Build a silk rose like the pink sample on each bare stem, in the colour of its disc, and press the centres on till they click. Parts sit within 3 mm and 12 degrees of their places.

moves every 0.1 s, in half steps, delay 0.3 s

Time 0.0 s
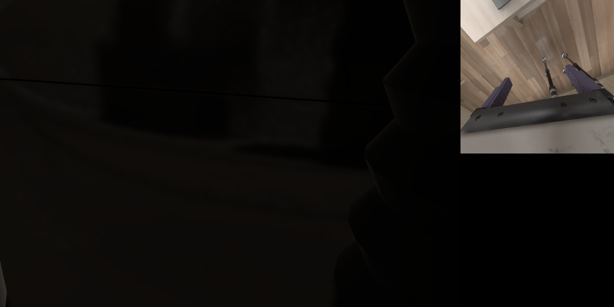C520 R480569350499600499598500482110e438533273

hold
R500494500
R500480500e500482500
R500466500e500464500
R500460500e500456500
R500468500e500466500
R500484500e500482500
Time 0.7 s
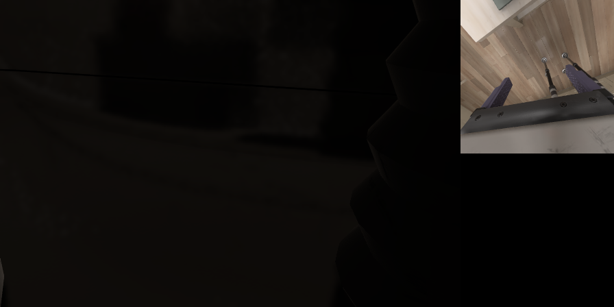C520 R480563350499600499598500482110e438529273

hold
hold
hold
Re493514510
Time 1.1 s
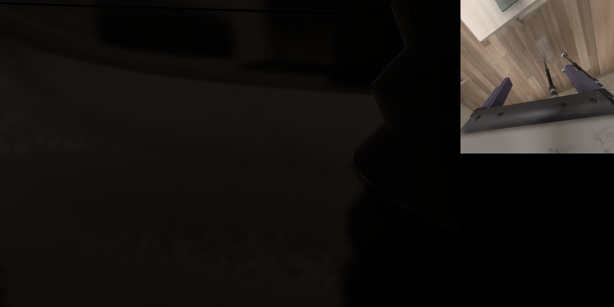C520 R480560350499600499598500482110e438524273

Re487528518
hold
hold
hold
hold
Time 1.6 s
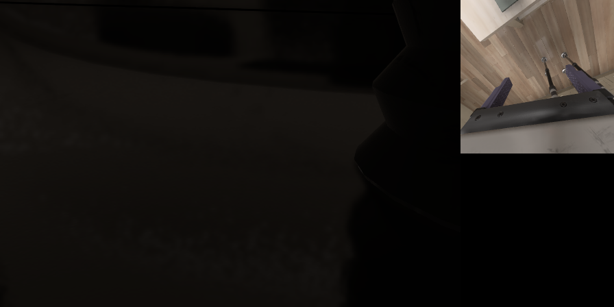C520 R480560350500600499598500482110e436528275

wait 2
B500498501
B501496503
B502494504
B502492505
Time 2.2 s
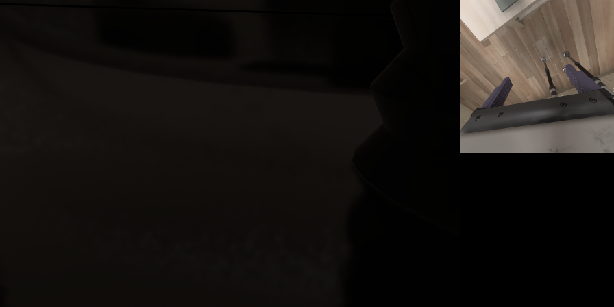C520 R480560350499600499598500482110e436528275

B502490506
B503488507
B503486509
B504484510
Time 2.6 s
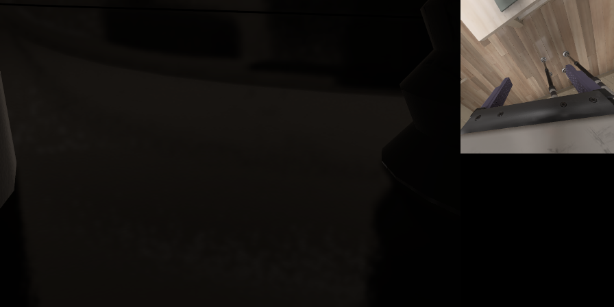C520 R482560349499600499599500484110e439528274

B504482511
B505480512
B505479514
B506477515
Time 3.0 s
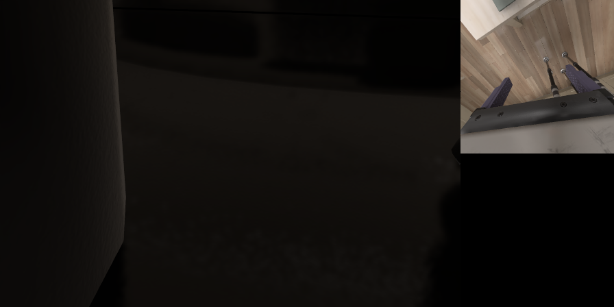C520 R485560349499600499599500487110e444528273

B506475516
B507473517
B507471518
B507470519
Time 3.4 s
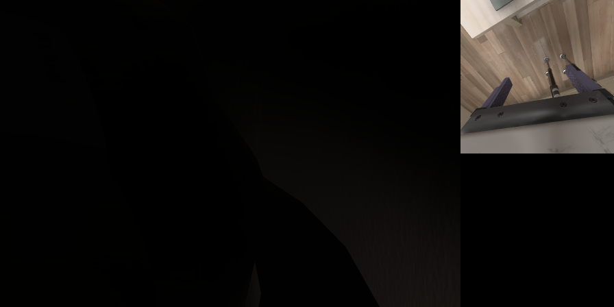C520 R489560348500600499600500491110e453528270

B508469520
B508467521
B509465521
B509464522
